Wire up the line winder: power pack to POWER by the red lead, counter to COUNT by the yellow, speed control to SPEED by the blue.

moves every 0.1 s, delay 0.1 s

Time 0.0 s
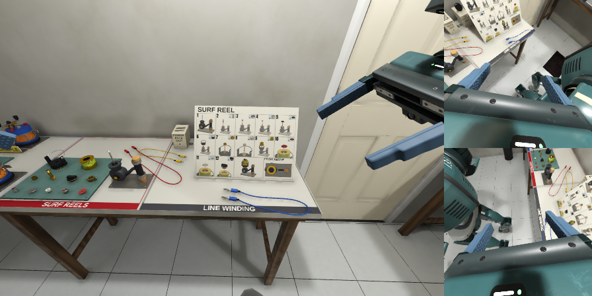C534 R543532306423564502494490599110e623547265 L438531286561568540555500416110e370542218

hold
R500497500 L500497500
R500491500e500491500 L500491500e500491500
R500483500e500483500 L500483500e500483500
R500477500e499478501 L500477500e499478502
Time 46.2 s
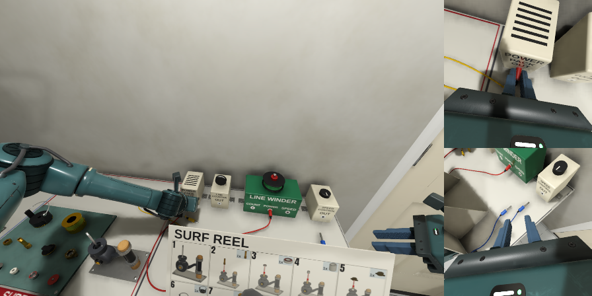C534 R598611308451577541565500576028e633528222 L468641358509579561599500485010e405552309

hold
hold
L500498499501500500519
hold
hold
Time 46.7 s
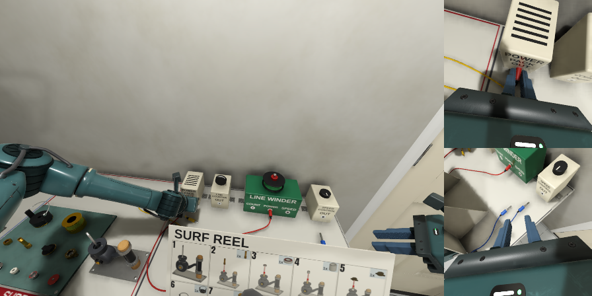C534 R598611308451577541565500576028e633528222 L468640358509578562599500485020e405552309

hold
hold
hold
L500496497500502500500
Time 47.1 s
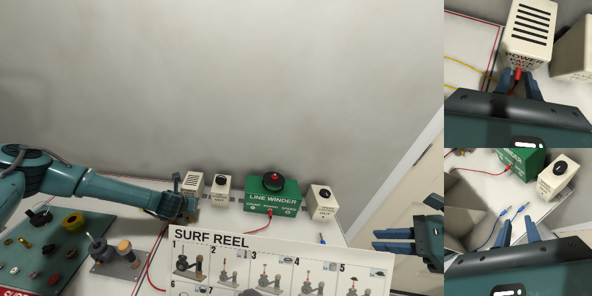C534 R598611308451577541565500576028e633528222 L468640358509578562599500485029e405552309

L500490493499507500500e488496493
L500485489498512500500e477495486
L499485486498516501500e475497483
L499487485499519501500e475494482
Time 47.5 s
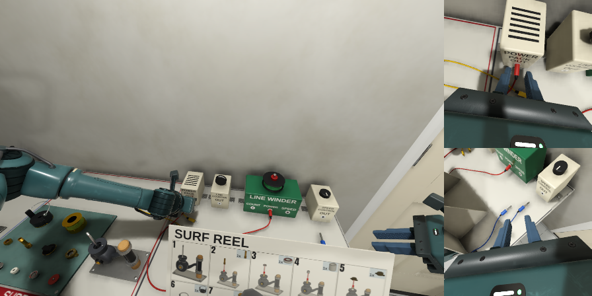C534 R598611308451577541565500576028e633528222 L468635354519579558595500469029e397551304

L500489486499519501500e479496483
L500492487498519501500e482498484
L501495488498519501500e486494488
L501495490499519501500e491491492
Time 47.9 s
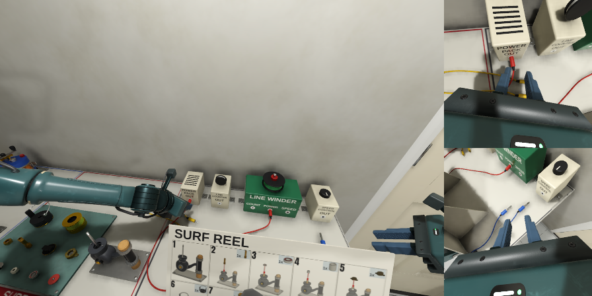C534 R598611308451577541565500576028e633528222 L468630348534580549582500443029e389548297

L501495492499519501500e492490493
L501497492498519501500e496492496
L501499492498519502500e499492499
L501499493499519501500e499494499
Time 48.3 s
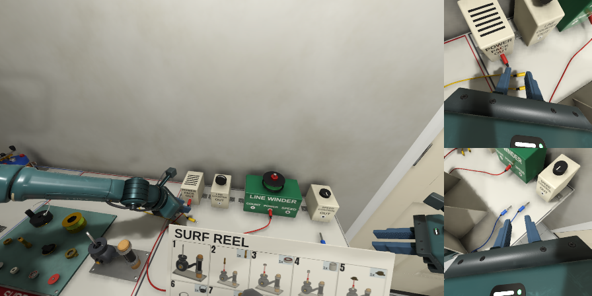C534 R598611308451577541565500576028e633528222 L468629344545582536562500422029e387545295

L500499494499520501500e498498498
L501499494499520501500e498498499
L501499494499520501500e501500501
L501500493499520501500
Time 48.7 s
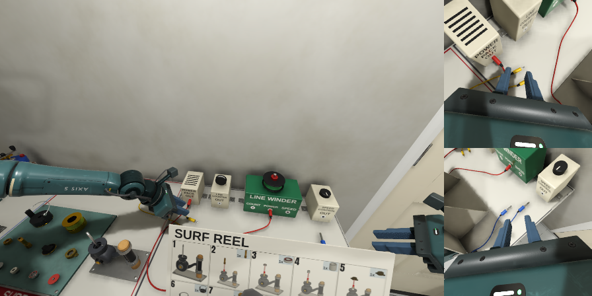C534 R598611308451577541565500576028e633528222 L468628342553582521537500407029e386544295

L500501493499519501500
L500501494499520501500
L500502495500520501500
L499502495500519501500
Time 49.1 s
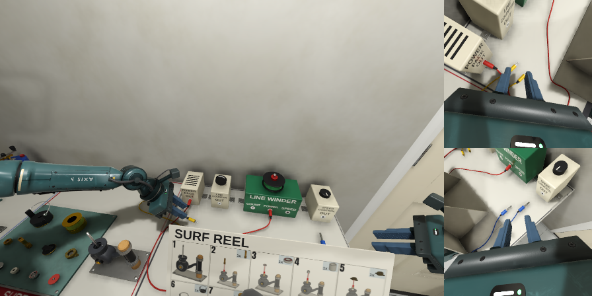C534 R598611308451577541565500576028e633528222 L468629340555583505509500400029e387547295

L498503494500519501500
L497504493500520500500
L497505493500520500500
L497507494500518501500
